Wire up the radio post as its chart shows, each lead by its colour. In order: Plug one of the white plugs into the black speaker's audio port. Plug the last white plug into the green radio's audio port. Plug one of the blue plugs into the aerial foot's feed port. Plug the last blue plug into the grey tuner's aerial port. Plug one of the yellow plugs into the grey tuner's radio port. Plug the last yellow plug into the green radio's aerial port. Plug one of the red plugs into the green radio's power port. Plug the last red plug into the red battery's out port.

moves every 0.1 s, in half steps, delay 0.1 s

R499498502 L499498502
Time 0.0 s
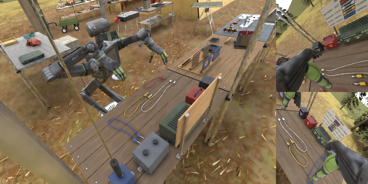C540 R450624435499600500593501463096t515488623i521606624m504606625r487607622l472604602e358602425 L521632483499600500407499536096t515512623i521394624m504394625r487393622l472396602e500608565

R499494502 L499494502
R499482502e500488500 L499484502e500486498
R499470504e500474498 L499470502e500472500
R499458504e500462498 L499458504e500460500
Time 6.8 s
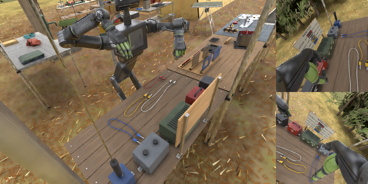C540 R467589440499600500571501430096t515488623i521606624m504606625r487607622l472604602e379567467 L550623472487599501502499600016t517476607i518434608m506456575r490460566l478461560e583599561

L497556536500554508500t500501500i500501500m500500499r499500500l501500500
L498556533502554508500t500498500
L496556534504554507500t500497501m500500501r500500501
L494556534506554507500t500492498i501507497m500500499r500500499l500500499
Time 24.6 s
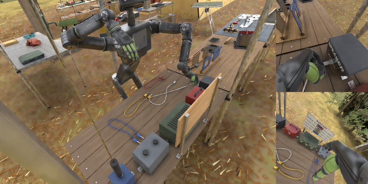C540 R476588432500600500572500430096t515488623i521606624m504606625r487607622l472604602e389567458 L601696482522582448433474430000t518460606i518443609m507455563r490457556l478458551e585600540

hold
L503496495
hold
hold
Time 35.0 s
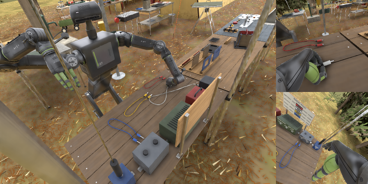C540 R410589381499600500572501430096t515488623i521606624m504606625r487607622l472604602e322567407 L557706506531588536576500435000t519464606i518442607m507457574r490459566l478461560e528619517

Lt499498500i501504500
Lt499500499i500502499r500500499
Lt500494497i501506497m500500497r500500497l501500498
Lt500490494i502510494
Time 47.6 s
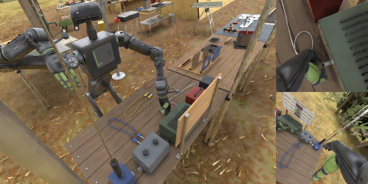C540 R410589381499600500572501430096t515488623i521606624m504606625r487607622l472604602e322567407 L526696407478568430454430446010t517471606i517435608m506456574r490459565l478460559e520625500

L494486508r500501501
L488474517
L479454532500500498500
L475436547503502495500r500500501
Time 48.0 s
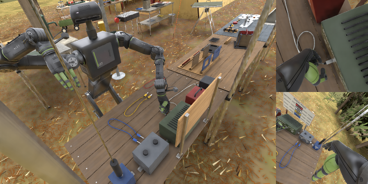C540 R410589380499600500572501430096t515488623i521606624m504606625r487607622l472604602e322567407 L523691410479568430453430446010t517471606i517435608m506456574r490460565l478460559e523622504

L490426566508508490500e531452550
L507428579510514483500e530444556
L521434585513516478500
L532440587515518476500
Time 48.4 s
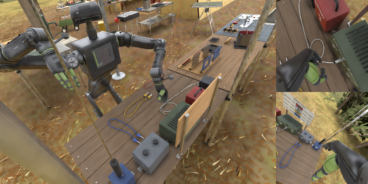C540 R410589381499600500572501430096t515488623i521606624m504606625r487607622l472604602e322567407 L524676426482575436441440446010t517471606i517435608m506456574r490460566l478460559e529611516

L536442586513518476500
L534442586512518474500
Re498500500 L534442588512518474500e506456573
L534442586512518474500
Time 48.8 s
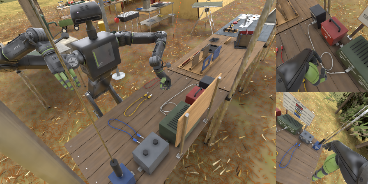C540 R411589381499600500572501430096t515488623i521606624m504606625r487607622l472604602e322568407 L532664445489583446424458451010t517471606i517435608m506456574r490460566l478460559e532602532

L535442584510518473500
L533442584510518473500
L534442586508518473500
L534442586507518471500
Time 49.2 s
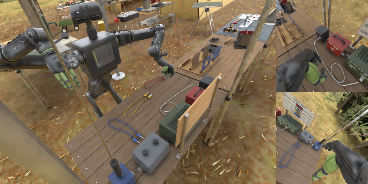C540 R411589381499600500572501430096t515488623i521606624m504606625r487607622l472604602e322567407 L540651464500588452411478460010t517471606i517435608m506456574r490460566l478460559e530597551

L533444584505516472500
L529448577504516474500
L523458560503512481500
L516470539503508487500
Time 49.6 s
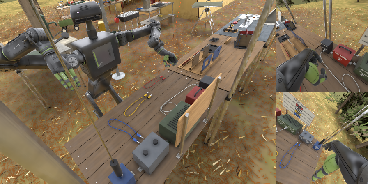C540 R411589381499600500572501430096t515488623i521606624m504606625r487607622l472604602e322567407 L547640481511589455404497471010t517471606i517435608m506456574r490460566l478460559e523597571

L506486517
L501496504
L500500500500500500500
hold
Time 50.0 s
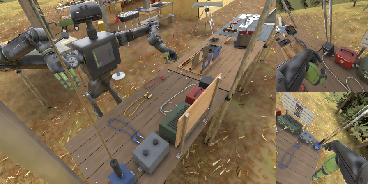C540 R411589381499600500572501430096t515488623i521606624m504606625r487607622l472604602e322567407 L548638483512589455404499473010t517471606i517435608m506456574r490460566l478460559e521597574

hold
B501506500
B503516500
B505527500
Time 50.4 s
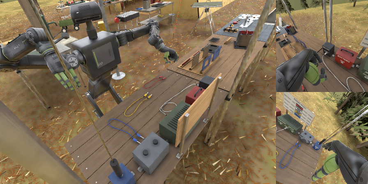C540 R411589382500600501572501430096t515488623i521606624m504606625r487607622l472604602e325567409 L549638484513589455404500473010t517471606i517435608m506456574r490460566l478460559e524597576

B508538500
B509546500
B510553500
B511557500
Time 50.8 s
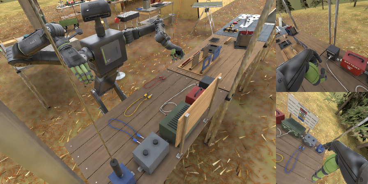C540 R429589394499600500572501430096t515488623i521606624m504606625r487607622l472604602e341567420 L567639496512589455404499472010t517471606i517435608m506456574r490460566l478460559e539597587

L498496499 B512558500
B512558500
B511555500
B510551500
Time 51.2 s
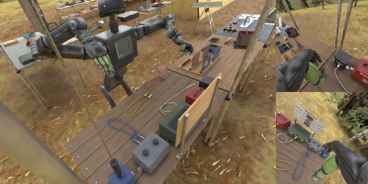C540 R448589407499600500572501430096t515488623i521606624m504606625r487607622l472604602e357567431 L586639509512589455404499472010t517471606i517435608m506456574r490460566l478460559e556597598

B508544500
B506535500
B505525500
B503515500
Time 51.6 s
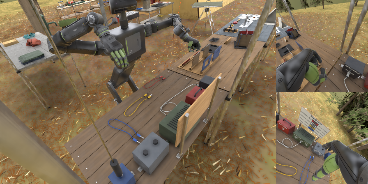C540 R464588418499600500572501430096t515488623i521606624m504606625r487607622l472604602e373568443 L602639520512588455404499472010t517471606i517435608m506456574r490460566l478460559e573597609

hold
hold
hold
hold
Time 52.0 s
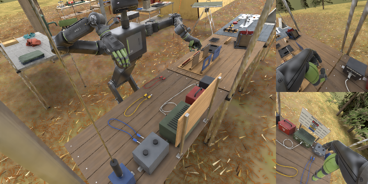C540 R464589418500600500572501430096t515488623i521606624m504606625r487607622l472604602e377568445 L602638520512589455404500473010t517471606i517435608m506456574r490460566l478460559e576597611

hold
hold
hold
hold
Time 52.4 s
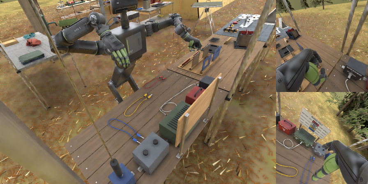C540 R465589419499600500572501430096t515488623i521606624m504606625r487607622l472604602e377567445 L603639521512589455404499472010t517471606i517435608m506456574r490460566l478460559e576597612

hold
hold
Ri498500500m500487500r500495501
Ri496500500m500461491r500472499l501485506
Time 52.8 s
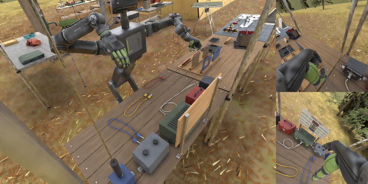C540 R465589419499600500572501430096t515488623i521606624m504606625r487607622l472604602e377567445 L603638521512589455404499472010t517471606i517435608m506456574r490460566l478460559e576597612

Ri495500500m501444468r501440477l505454502
Rm502455454r502443452l507438477
Ri498500500m502479461r505469448l506455454
Rr502494470l504484459
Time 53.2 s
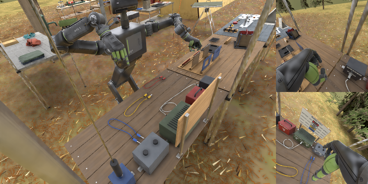C540 R465589419499600500572501430072t515488623i516604624m505545586r490542586l477545592e377567445 L603639521512589455404499472010t517471606i517435608m506456574r490460566l478460559e576597612

Rr500500490l500499480
Rr500500498l501500497
R500504500500502500500t500509501i500491501r500500498l501500497
R500518494501508498500t500512501i500489501
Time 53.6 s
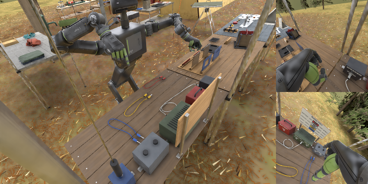C540 R465589419499600500572501430071t515488623i515605624m506544575r490540567l479538562e377567445 L603638521512589455404499473010t517471606i517435608m506456574r490460566l478460559e576597612

R501538485503516495500t500513500i500487499
R502562475507524494500t500510496i500486490
R502580468508530492500t500511490i500485483
R502588467506534490500t501512484i501489486
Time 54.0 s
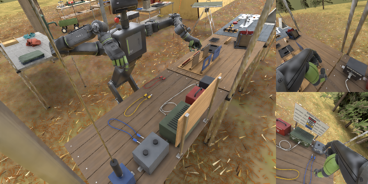C540 R466602414504600504558501419040t515507620i515581615m506544575r490540566l479539559e376575441 L603638521512589455404499473010t517471606i517435608m506456574r490460566l478460559e576597612

R504588466506534490500t501511486i501490492
R504588468506534490500t501512492i501490498
R504588468503536489500t500510497i501489499e501540487
R502586468503536489500t501511499i501495500e501516496
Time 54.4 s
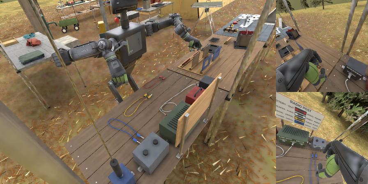C540 R467620407513599506538501408022t517520607i517570608m506544575r490540566l479539559e376585437 L603638521512589455404499473010t517471606i517435608m506456574r490460566l478460559e576597612

R501586469503534489500t500505500i500499500e506518492
R502588468501534489500t500505497i501492496m500500498r500500499l500501499e511534485
R504588466499536488500t500499500i500498500m499500500r499500500l500501500
R504590466501536487500t501501500r500500501l500500501
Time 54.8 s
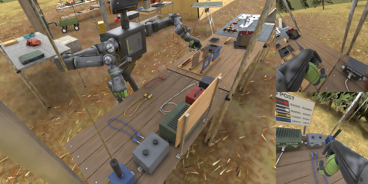C540 R468639400522597504513501401009t517529605i518562606m506544574r490540565l479539559e377591435 L603639521512589455404499472010t517471606i517435608m506456574r490460566l478460559e576597612

R504586466499536488500t501505499i501495499m500500499r500500499l500499500
R502588467499536488500t500501501i500501501m501500500r500500501e522592490
R502588467497536488500e524588496
R504588468497534488500t500498501m500500501r500500501e527590502
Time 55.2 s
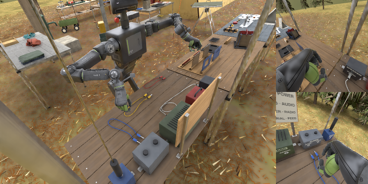C540 R469659392532595496486501401007t518531606i518562607m507543574r490540566l479539559e381609432 L603638521512588455404499473010t517471606i517435608m506456574r490460566l478460559e576597612

R506590468495534489500l500500501e530592505
R504592468495536489500
R503594470495536489500
R502598477494534491500
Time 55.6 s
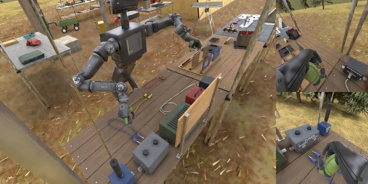C540 R471682383538591483457501410010t518529606i518564608m506543574r490540566l478539560e389634434 L603639521512589455404499473010t517471606i517435608m506456574r490460566l478460559e576597612

R502586485494530491500
R500556494494522493500
R498528500497514497500
R499510502
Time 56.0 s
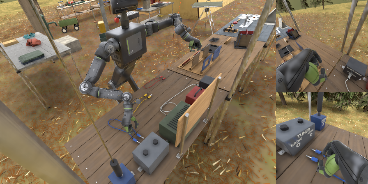C540 R471696381538589473442500418010t518529606i518564608m506543574r490540566l478539560e395645438 L603639521512589455404499473010t517471606i517435608m506456574r490460566l478460559e576597612

hold
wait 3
R498496500
R496494501
hold
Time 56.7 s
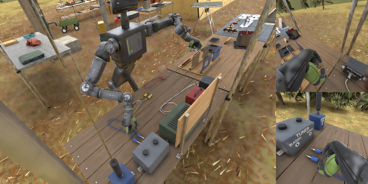C540 R471697381538589473442500419010t518529606i518564608m506543574r490540566l478539560e396646438 L603639521512589455404499472010t517471606i517435608m506456574r490460566l478460559e576597612

hold
hold
R504510501t500502499i500498499
R508520500498502499500t501507497i501494497m500500498r500500498l501501498
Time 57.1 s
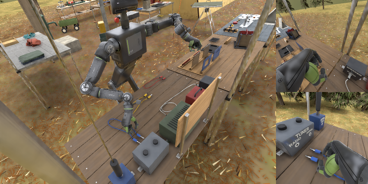C540 R471697381538589473442500419009t518530606i518564608m506543574r490540566l478539560e396646439 L603639521512589455404499473010t517471606i517435608m506456574r490460566l478460559e576597612

R510524500t500503499i500497499m500500499r500500499l501500499
R510524500t500507497i501493497m500500498r500500497l501501498
R504524501t500499501i500499501m500500501r500500501l500500501e511506501
R500524502t501504499i501495499m500500499r500500498l500500499
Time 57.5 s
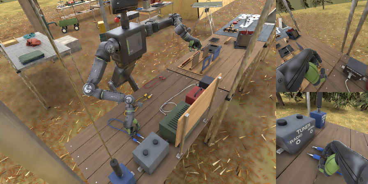C540 R474702380538588472441500419000t518536604i519558605m506543572r490540564l479539558e398649440 L603639521512589455404499473010t517471606i517435608m506456574r490460566l478460559e576597612

R498518499t499496503i499504503m500500502r500500502l500500501
R499512502t499496502i499504502r500500501l500500501
R499504502i499506502
R498500500i500502500
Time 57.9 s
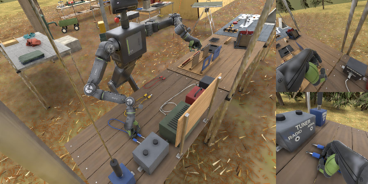C540 R474706380538588472441500419005t517533606i518561608m506543574r490540566l479539559e399650440 L603639521512589455404499473010t517471606i517435608m506456574r490460566l478460559e576597612

hold
hold
R498500500
R498502500
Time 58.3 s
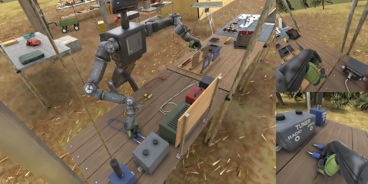C540 R473706380538588472441500419006t517532606i518562608m506543574r490540566l479539559e400650440 L603639521512589455404499473010t517471606i517435608m506456574r490460566l478460559e576597612

R499502502
hold
hold
R500478502
